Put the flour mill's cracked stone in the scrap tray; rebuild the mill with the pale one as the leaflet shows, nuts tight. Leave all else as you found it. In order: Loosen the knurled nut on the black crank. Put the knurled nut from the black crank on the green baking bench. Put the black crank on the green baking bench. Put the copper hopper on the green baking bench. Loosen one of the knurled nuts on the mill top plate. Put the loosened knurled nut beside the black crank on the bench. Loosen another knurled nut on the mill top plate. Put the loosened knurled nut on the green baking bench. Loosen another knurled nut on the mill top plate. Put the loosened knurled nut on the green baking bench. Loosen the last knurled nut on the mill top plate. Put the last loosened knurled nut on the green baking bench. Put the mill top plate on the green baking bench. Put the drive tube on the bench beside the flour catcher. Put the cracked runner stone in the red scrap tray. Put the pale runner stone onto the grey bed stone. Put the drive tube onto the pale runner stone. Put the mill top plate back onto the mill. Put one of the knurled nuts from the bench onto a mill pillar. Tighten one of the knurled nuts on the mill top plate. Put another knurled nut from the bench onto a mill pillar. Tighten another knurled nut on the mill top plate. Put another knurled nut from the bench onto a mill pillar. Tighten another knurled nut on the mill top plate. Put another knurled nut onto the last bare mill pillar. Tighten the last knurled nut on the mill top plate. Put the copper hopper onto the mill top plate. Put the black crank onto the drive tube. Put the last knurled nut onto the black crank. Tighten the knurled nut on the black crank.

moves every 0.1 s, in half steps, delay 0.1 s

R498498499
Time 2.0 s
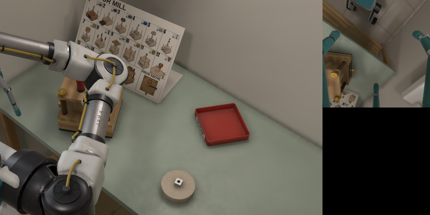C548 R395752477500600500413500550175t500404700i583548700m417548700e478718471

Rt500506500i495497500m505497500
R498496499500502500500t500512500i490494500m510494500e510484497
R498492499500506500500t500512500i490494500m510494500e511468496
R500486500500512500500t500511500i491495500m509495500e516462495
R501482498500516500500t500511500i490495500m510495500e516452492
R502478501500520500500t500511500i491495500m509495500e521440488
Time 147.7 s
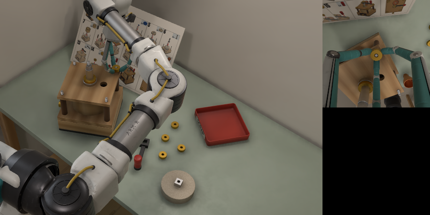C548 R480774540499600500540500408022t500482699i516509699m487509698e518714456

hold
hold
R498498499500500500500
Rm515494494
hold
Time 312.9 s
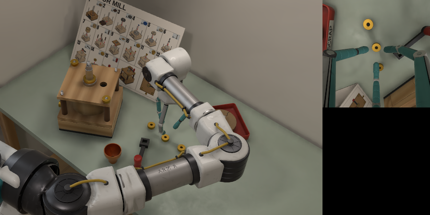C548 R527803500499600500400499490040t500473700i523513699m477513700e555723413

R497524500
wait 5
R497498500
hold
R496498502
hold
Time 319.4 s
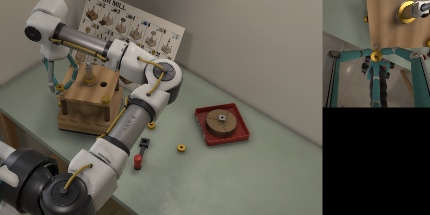C548 R438767507499600500575500434022t500484698i515509699m484509699e515707457

R500508510501478498500
R500508510501478498500t500511497i483491494
R500508510501478498500
R497508508500482500500
R498510503
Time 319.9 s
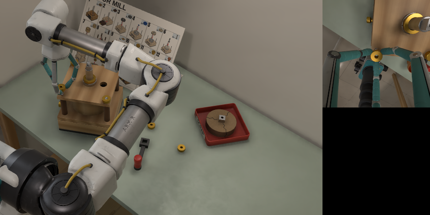C548 R439769509500600500585500447022t500483699i515509699m484509699e514709458

R497510500
R498510499
R498510499
R498510499
R497510500
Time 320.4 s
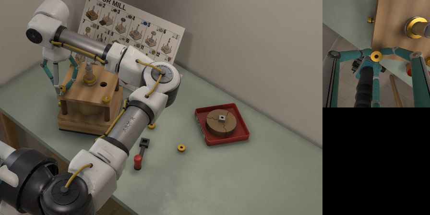C548 R439772510500600500587500451022t500483699i515509699m484509699e514711458

R497510500
R496512499
R497512498
R498508499
R497498500
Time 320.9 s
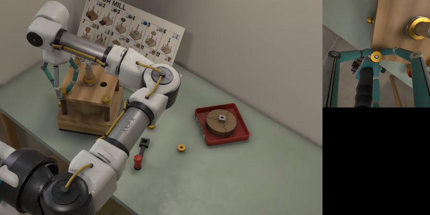C548 R439774510500600500587500451022t500484699i515510699m484509699e514713458

hold
hold
hold
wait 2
R497498500500546500500
R497500500500592500500
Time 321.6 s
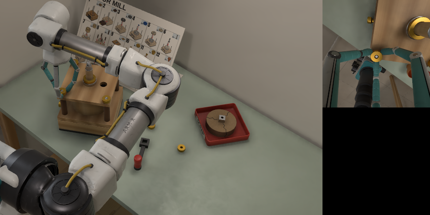C548 R439774510500600500587500451022t500484699i515510699m484509699e514713458

R497500500500626500500e502488497
R498500499500636500500
R496500499500640500500
R496500499500640500500e498482499
R496500499500640500500t500510497m515489494
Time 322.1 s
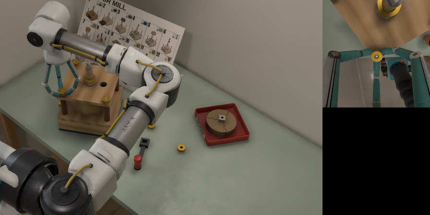C548 R439774510500600500522500402022t500484699i516509699m485510698e514711458

R496500499500640500500
R496500499500640500500i482492493m513488495e500482497
R496500499500640500500
R496500499500640500500
R494500501500640500500e501480496
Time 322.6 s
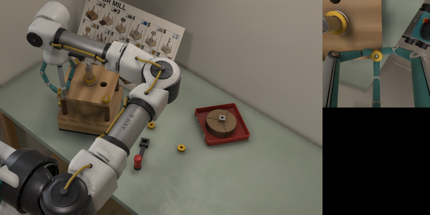C548 R439774510500600500426500432022t500483699i516509699m485509698e514706457

R496500502500640500500
R496500502500640500500
R496500502500640500500e499476494
R496500502500640500500t500512496i482494493m513491495
R497500500500640500500
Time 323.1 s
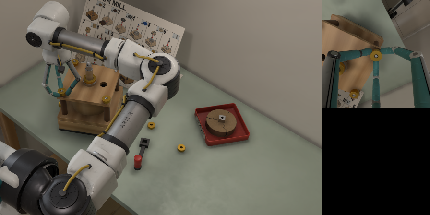C548 R439774510500600500405500530022t500482699i516508698m485508698e513701457

R496500502502640501500e498472493
R497500500502640501500
R497500500500640500500
R497500500500640500500e495472494
R496500502500640500500i484493495
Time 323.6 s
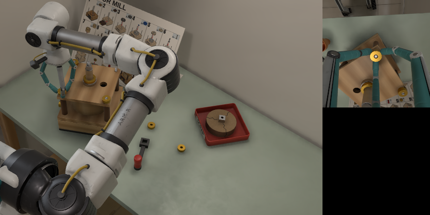C548 R439774510500600500478500598022t500482699i514509698m484508698e512695456

R497500500500640500500e493464490
R497500500500640500500
R499500502500640500500
R497500500501640498500e486464492
R497500500501640498500
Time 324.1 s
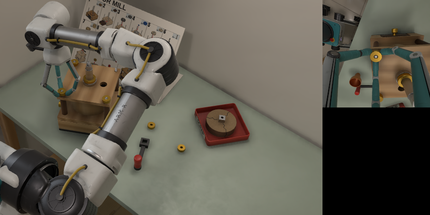C548 R439774510500600499574500567022t500483698i514509698m483508699e510688454

R497500500501632498500i485492495m516491495e483460490
R497500500502592501500
R497500500502548501500
hold
R497500500500504500500
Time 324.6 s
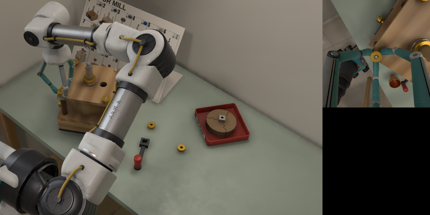C548 R439774510500600500600500493022t500483698i514509698m483509699e507681452

hold
hold
R497500500500500500500t500505498i492495497m509495497
R497500500500494500500t500501500i500500501m500500501
R498500499500452500500t500499500i501501500m499500500
R497500498500404500500t500499500i501501500m499501500
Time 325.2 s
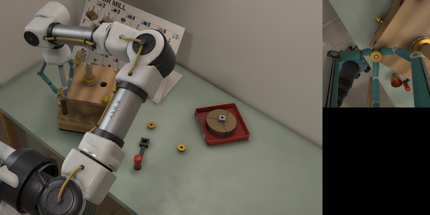C548 R439774510500600500600500491024t500483698i515509699m483509699e507681452

R498500499500368500500t500498500i502501499m499501499e517540510
R498498499500356500500t500498500i502501500m499502500
R498498499501352498500t500498500
R497498498500352500500i501500500m499500500e516542509
R498498499500350500500t500498500i502500500m499500500
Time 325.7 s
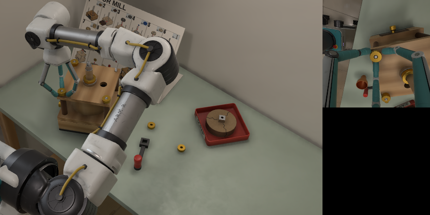C548 R439775510500600500570500572030t500479699i517511699m480511699e510688454

R498498499500350500500m499501500
R498500499500350500500t500498501i502501501e510536507
R498500499500350500500i502501501
R497498500501350498500t500499501
R496498499501352498500e506530505
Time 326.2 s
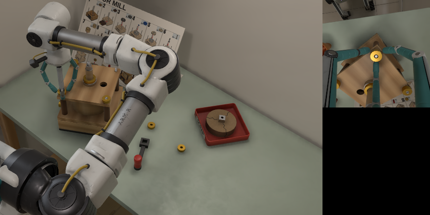C548 R439775510500600500466500594034t500477699i520512699m479512699e513696455

R497498498500352500500
R497498498500350500500
R498498499500350500500e504530505
R498498499501350498500
R498498499501350498500
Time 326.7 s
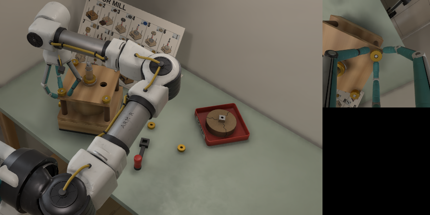C548 R439775510499600500401499510035t500476700i521512700m479512699e514703457

R497498498500350500500e503522502
R497498498500350500500
R497496500500352500500
R497498498501352498500e499520504
R498500499501358498500t500504500i498498500m502499500
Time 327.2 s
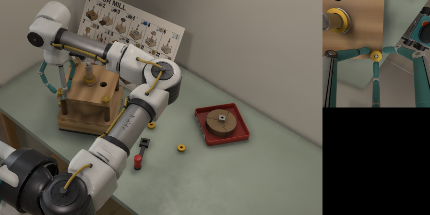C548 R439774509499600500448499415035t500476700i521512700m479512699e514708457

R497498498501398498500t500506500i496497500m504498500
R497498500500454500500t500506500i496497500
R496498499500530500500t500501500i496498500m504498500
R497500498500592500500t500504499m502499500e504486495
R497498498500630500500t500508497i492496497m507495497
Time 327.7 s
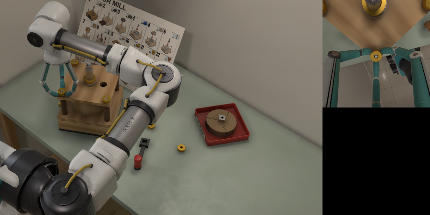C548 R439774510500600500504500400026t500481700i517509700m483510699e514710458

R498498499500646500500t500513496i486493495m512492496
R498498499500648500500t500515495i484491493m516490494e500482497
R498498499500650500500m515490494
R497498498500650500500i484491494e498474496
R497498500500650500500t500513496
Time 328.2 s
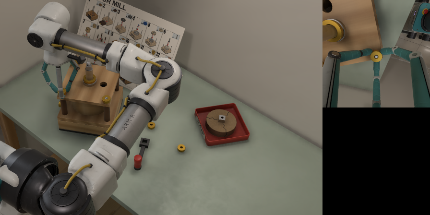C548 R439775509500600500416500446022t500483699i515508699m485510699e514706457

R498498499500650500500
R497498500500650500500e495474496
R498498499500650500500
R497498500500650500500m514488494
R497496500500650500500e496474495
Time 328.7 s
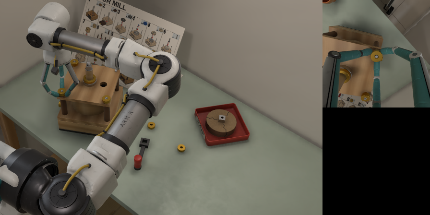C548 R439775509500600500415500552022t500483699i515508699m485510699e514700456

R498498499500650500500
R498496499500650500500e493464492
R498498499500650500500
R498498499500648500500e489460492
R498498499500648500500
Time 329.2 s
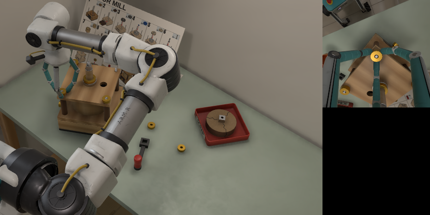C548 R439775509500600500510500599022t500483699i515508699m485509699e512693455

R498496499500650500500
R498498499500650500500e487462490
R498498499500650500500
R498498499500642500500
R498498499500600500500i483492493m513488494
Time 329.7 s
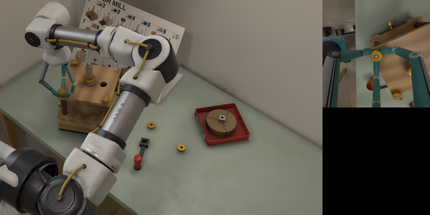C548 R439775509500600500594500535022t500483699i515508699m485509699e509685453

R498496499500552500500
hold
hold
hold
R498498499501502498500t500510497i488494496m511492496
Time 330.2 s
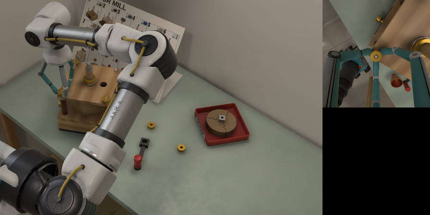C548 R439775510499600500600501491022t500483699i515508699m484508699e508682452

R498498499501494498500t500503499i496498499m504497499
R497498498500452500500t500499500i501500500m499500500e505512504
R497498498500404500500t500499500i501501500m499501500
R498498499500370500500t500499500i501501500m499501500
R498498499500356500500t500498500i502500500m498502500e517544510
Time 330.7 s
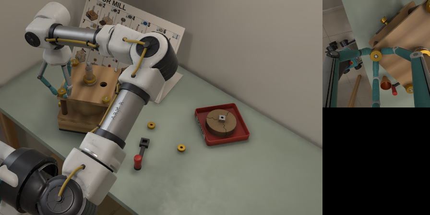C548 R439775509500600500597500525026t500480699i517510699m483509699e509683452

R498498499500352500500i502500500
R497498498500350500500m499500500
R496498499500350500500e511538508
R497498500501350498500t500499500i501501500m500501500
R497498500501350498500
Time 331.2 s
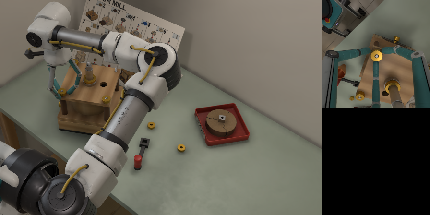C548 R439774509500600500521500598030t500478699i519510699m481510699e512692454

R497500498500350500500t500499500m499501500
R498500499500352500500e508534506
R498500499500352500500
R496498499501350498500
R496498499501350498500e501524506
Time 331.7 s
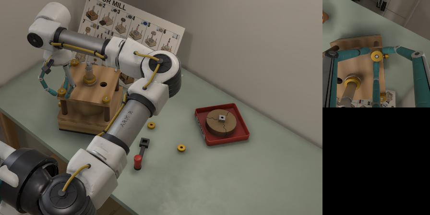C548 R439775509499600500421499562032t500477700i519511699m480511699e514700456

R496498499501350498500
R497498498500350500500
R498500499498350499500
R497498500500352500500e502526504
R497498500501352498500
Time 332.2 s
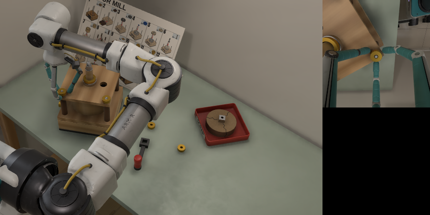C548 R439775509500600500410499456032t500477700i519511699m480511699e515706457

R496498499501350498500
R497500498501350498500e500520503
R498500499500358500500t500503500i498499500m502499500
R498498499500400500500t500505500i496498500m504498500
R498498499500454500500t500505500i496498500
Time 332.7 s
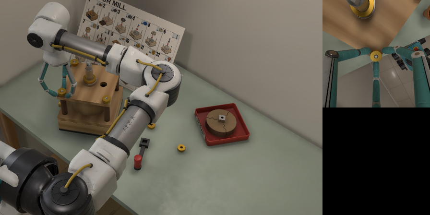C548 R439775509500600500498500400030t500479699i518511699m481511699e514710458

R497498500500530500500t500501500i497498500m504498500
R496498499500592500500t500503499i497498499m504498499e502486497
R497498498500630500500t500508497i491495497m509494497
R498498499500644500500t500513496i485493494m513491495
R498498499500648500500t500513496i484492494m514490494e501478496
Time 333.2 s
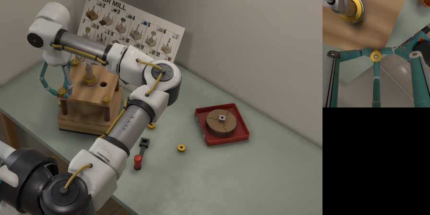C548 R439775509500600500457500410023t500482699i516508699m485510699e514709458

R498498499500650500500t500513496i484492494m515489494
R497498498498650499500
R497498500500650500500t500512496e497478498
R497498500500650500500i484492494
R497498500500650500500e495472496
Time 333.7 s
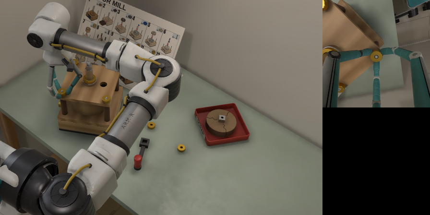C548 R439775509500600500400500499022t500483699i515509699m485510699e514704457

R498498499500650500500
R497498500500650500500
R498498499500650500500e496474495
R498498499500650500500
R498498499500650500500e492466494
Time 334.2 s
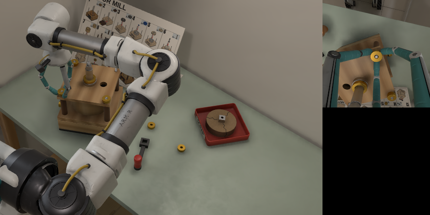C548 R439775509500600500455500590022t500483699i515509699m485510699e513698456

R498498499500650500500
R498498499500650500500i483492494m514488494
R498498499500650500500e492466491
R498498499500650500500
R498498499500650500500e487460490
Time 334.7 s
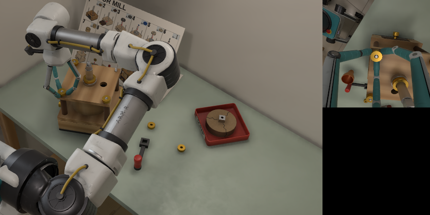C548 R439775509500600500561500579022t500483699i515508699m485510699e512691454

R498498499500650500500
R498498499500640500500i483494494m514488494e483458490
R498498499500600500500
R500498497500552500500
hold
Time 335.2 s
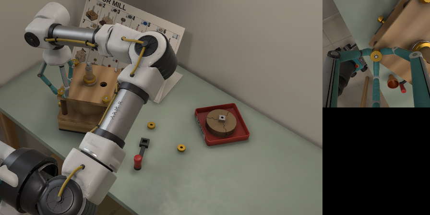C548 R439775510500600500600500495022t500483699i515509699m485509699e508682452

Rt500508498i488496496m509491496
Rt500509497i487495495m510491495
Rt500511497i485494495m512490495
R498498499500500500500t500506499i492497498m506495498
R497498498500502500500t500501500i500500501m500501500
